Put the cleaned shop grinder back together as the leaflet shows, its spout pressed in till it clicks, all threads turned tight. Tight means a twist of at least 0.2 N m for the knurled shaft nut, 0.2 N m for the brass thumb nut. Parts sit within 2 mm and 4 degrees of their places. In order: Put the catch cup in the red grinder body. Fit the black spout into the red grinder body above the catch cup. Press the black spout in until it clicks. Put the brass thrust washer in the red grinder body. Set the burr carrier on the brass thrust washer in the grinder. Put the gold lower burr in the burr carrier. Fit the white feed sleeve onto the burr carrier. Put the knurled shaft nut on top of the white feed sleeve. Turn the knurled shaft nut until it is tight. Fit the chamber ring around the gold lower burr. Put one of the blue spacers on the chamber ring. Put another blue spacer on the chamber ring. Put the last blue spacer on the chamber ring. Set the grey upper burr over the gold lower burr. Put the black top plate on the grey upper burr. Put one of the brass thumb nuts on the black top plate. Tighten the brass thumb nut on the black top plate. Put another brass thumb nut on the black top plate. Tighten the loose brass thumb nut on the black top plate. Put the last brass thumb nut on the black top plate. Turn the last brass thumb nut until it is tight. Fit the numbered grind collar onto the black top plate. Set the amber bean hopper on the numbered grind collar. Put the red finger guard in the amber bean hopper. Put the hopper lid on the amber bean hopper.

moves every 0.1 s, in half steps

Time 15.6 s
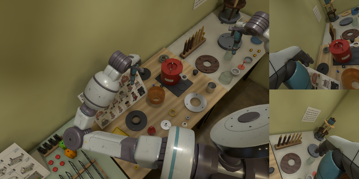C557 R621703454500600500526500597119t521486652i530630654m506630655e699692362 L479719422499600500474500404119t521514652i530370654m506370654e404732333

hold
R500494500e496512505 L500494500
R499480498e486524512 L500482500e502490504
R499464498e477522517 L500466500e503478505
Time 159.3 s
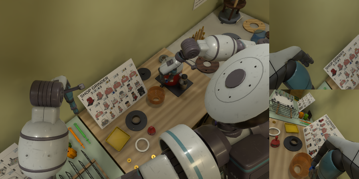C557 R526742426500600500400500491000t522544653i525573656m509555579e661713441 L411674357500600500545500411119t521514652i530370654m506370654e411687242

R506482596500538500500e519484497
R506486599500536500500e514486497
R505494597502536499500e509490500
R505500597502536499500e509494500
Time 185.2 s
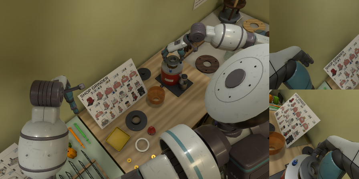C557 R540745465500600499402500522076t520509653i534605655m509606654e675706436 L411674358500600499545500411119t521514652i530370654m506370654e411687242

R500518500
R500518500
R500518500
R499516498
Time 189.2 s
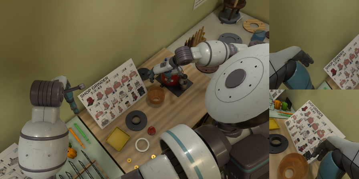C557 R514752427500600499403500522076t521510653i534607655m509606655e651718443 L411674357499600499545500411119t521514652i530370654m506370654e411687242

R436526428e415536507
R434530429e413536503
R434530431e410538498
R434534431e412542493
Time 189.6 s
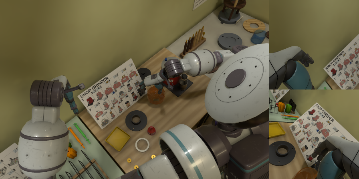C557 R500758411500600499402501522077t521510653i533607655m509606655e632727444 L411674357499600499545500411119t521514652i530370654m506370654e411687242

R434538433e414542487
R434540433e415542482
R438544436501502502500e420542477
R443550435e426544472
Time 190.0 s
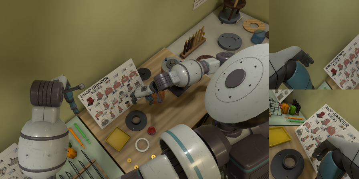C557 R485767397501600499403501523077t521510653i533607655m509606655e613736441 L411674357499600499545500411119t521514652i530370654m506370654e411687242

R449554439e437544468
R457556441
R469550451
R480538463
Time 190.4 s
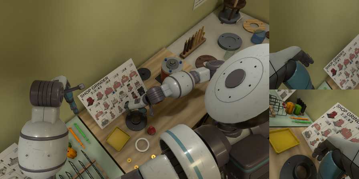C557 R475779385500600500403500523077t521509653i533607655m509606655e601745434 L411674357499600499545500411119t521514652i530370654m506370654e411687242

R489522479
R496510493
hold
R500500500
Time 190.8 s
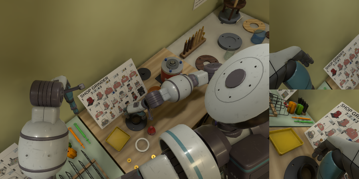C557 R474782382500600500403500523077t521509653i533607655m509606655e599747432 L411674357499600499545500411119t521514652i530370654m506370654e411687242

hold
R500508500
R500522500
R500534500
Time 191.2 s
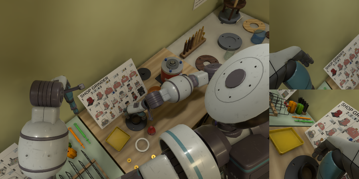C557 R474784382500600500403500523077t521509653i533607655m509606655e600748432 L411674357500600500545500411119t521514652i530370654m506370654e411687242

R501540502500498500500e508508494
R500540500
R500532500
R500520500
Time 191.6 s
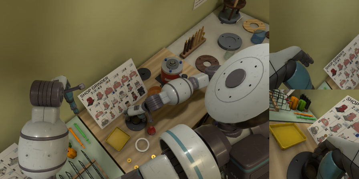C557 R474793382500600500402500522077t521509653i533607655m509606655e601751430 L411674357500600499545500411119t521514652i530370654m506370654e411687242

hold
hold
Rt500502500i500499500m500498500
Rt500505500i500495500m500495500
Rm500495500
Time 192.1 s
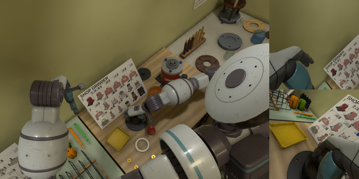C557 R474793382500600500402500522071t521512653i533604655m509603655e602751430 L411674357500600499545500411119t521514652i530370654m506370654e411687242

Rt500505500i500495500m500495500
Rt500504500i500495500m500495500
Rt500504500i500495500m500495500
Rt500504500i500495500m500499500
Ri500498500m500498500
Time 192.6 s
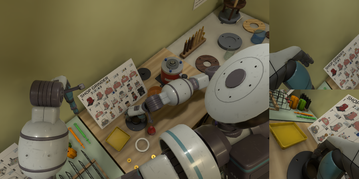C557 R474793382500600500402500522062t521516653i533599655m509599655e602751430 L411674357500600499545500411119t521514652i530370654m506370654e411687242

Rt501516498i500494499m500493498
Rt502526496i499488499m500487497
R500496500t502529495i499486498m500486496
R501482502t502530494i499484497m500484496
R504462503t502530494
R509440509e493470522
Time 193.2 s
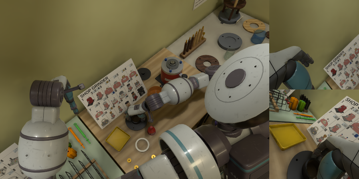C557 R474791382500600500402500522059t522518653i534597654m509597654e601750431 L411674357500600499545500411119t521514652i530370654m506370654e411687242

R515424515i498485498e497460529
R523412522e505454531
R530404531
R537404539
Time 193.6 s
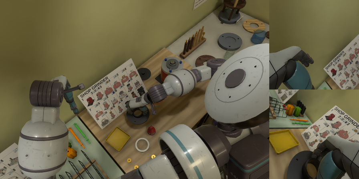C557 R479771387500600500402500522059t522518653i534597654m509597654e603741437 L411674357500600500545500411119t521514652i530370654m506370654e411687242

R544410544
R550418550501500497500e546444534
R555426557e558442532
R562436564e573448526
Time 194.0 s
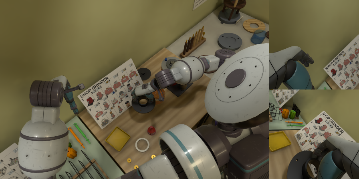C557 R488755396500600500402500522059t522518653i534597654m509597654e614729444 L411674357500600500545500411119t521514652i530370654m506370654e411687242

R565444570e584454521
R568452572e592456514
R569460574e597458507
R570466576e598460500
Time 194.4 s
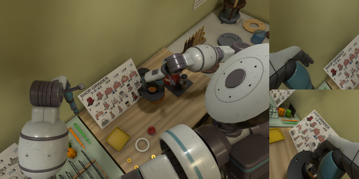C557 R503743411500600500402500522059t522518653i534597654m509597654e634720447 L411674357500600500545500411119t521514652i530370654m506370654e411687242

R569470578e599462494
R570476580e598464488
R570482580e594468481
R568484584e588470478
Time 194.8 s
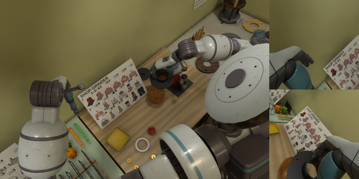C557 R521737430500600500402500522059t522518653i534597654m509597654e655712444 L411674357500600500545500411119t521514652i530370654m506370654e411687242

R565490588e579472478
R562494589e570474478
R556498592e558480478
R546504593e542484482
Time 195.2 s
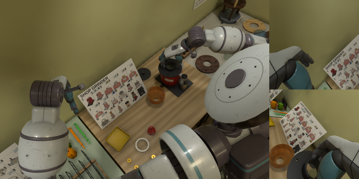C557 R533736446500600500402500522059t522518653i534597654m509597654e671707439 L411674357500600500545500411119t521514652i530370654m506370654e411687242

R534512588
R520512571
R508510548
R502506524
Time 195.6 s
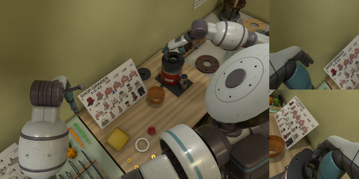C557 R540738464500600500402500522059t522518653i534597654m509597654e674706437 L411674358499600499545500411119t521514652i530370654m506370654e411687242

hold
hold
hold
R501508497
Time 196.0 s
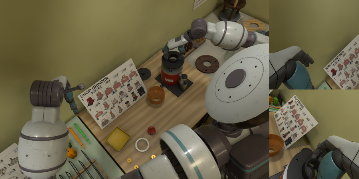C557 R540738465500600500402500522059t522518653i534597654m509597654e674706437 L411674357499600499545500411119t521514652i530370654m506370654e411687242

R501514497499498498500
R499516498
R500512500
R500510500
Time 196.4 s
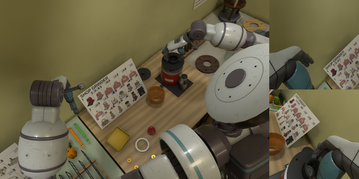C557 R540741465501600500402501521059t522518653i534597654m509597654e674707437 L411674358500600499545500411119t521514652i530370654m506370654e411687242

R500510500
R500514500
R500518500
R499518498
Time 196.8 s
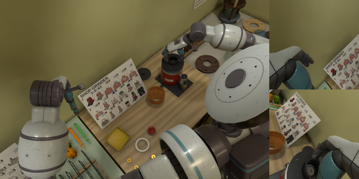C557 R540745465501600500402501521059t522518653i534597654m509597654e674709436 L411674357500600499545500411119t521514652i530370654m506370654e411687242

R499516498
R502508499
R502502499
hold
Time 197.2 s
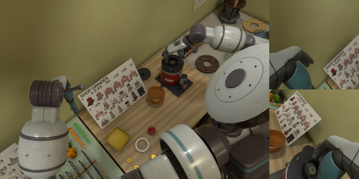C557 R540747465501600500402501521059t522518653i533597654m509597654e674710436 L411674357500600499545500411119t521514652i530370654m506370654e411687242

hold
R500502500t501515498i499492499m500492499
Rt500499500i500499500m500499500
Ri500501500m500501500
hold
Rt500501500i500501500m500501500
Rt500499500i500501500m500501500
Rt500495500i500505500m500505500
Rt500493500i500508500m500507500
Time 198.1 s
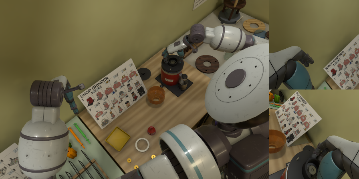C557 R540747465501600500402501521066t521515653i534601654m509601654e674710436 L411674357500600499545500411119t521514652i530370654m506370654e411687242

Rt500495500i500506500
Rt500499500i500501500m500502500
R500490500
R500472500m500499500
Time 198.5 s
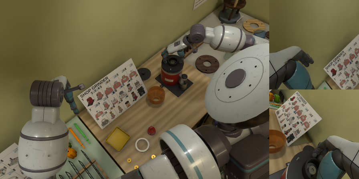C557 R540747465501600500402501521075t521511653i534605654m509606654e674709436 L411674357500600499545500411119t521514652i530370654m506370654e411687242

R495464487498498501500t500504500i500497500m500497500
R487468464498494501500t500507500i500494500m500493500
R478482437500486500500t500510500i500491500m500491500e487494509
R471498416500474500500t500511500i500489500m500489500
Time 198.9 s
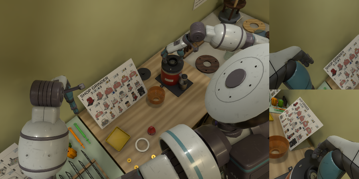C557 R537741458501600499401501516062t521517653i534599655m509599654e673708437 L411674357499600499545500411119t521514652i530370654m506370654e411687242

R467510404500466500500t500510500i500489500m500489500
R467518404500466500500t500509500i500489500m500489500
R467522404500466500500t500507500i500495500m500495500
R468524403498466501500t500502500i500496500m500496500
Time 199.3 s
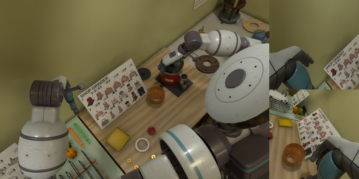C557 R530744437501600501400501490038t522528653i534587655m509587654e666712440 L411674357499600499545500411119t521514652i530370654m506370654e411687242

R468526403498468501500t500503500
R471528404498468501500t500505499i500496499m500496499e453522509
R471528404498466501500t500501500i500499500m500499500
R472526406500468500500t499500500
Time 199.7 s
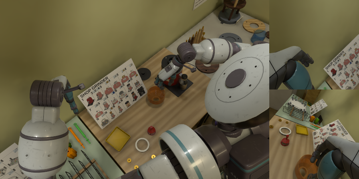C557 R523750416500600500406500466031t522532653i534584654m509584654e656718442 L411674357499600499545500411119t521514652i530370654m506370654e411687242

R475528402499468498500t500499500
R476526404498468501500m500501500
R477528403498468501500
R477526403500468500500
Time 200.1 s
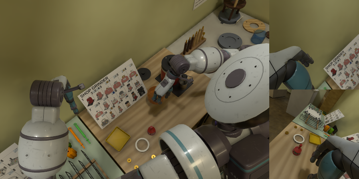C557 R517756395500600501417501444033t521531653i534585655m509585654e642725443 L411674357499600499545500411119t521514652i530370654m506370654e411687242

R476526401500466500500
R477528403498466501500e424528498
R479528402498468501500
R482526403498468501500
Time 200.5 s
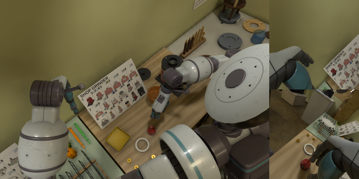C557 R512762373500600501434501425033t522531653i534585655m509585654e625732443 L411674357499600499545500411119t521514652i530370654m506370654e411687242

R482528403500468500500
R480530404500466500500
R480532404498466501500
R480534404498466501500
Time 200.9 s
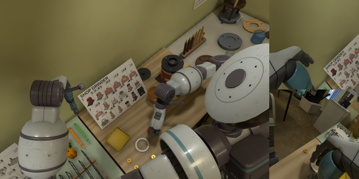C557 R507769352500600501455501411033t522531653i534585655m509585654e606739439 L411674357499600499545500411119t521514652i530370654m506370654e411687242

R478538405500466500500
R476542409500466500500
R472544415498470501500
R473548424498476501500
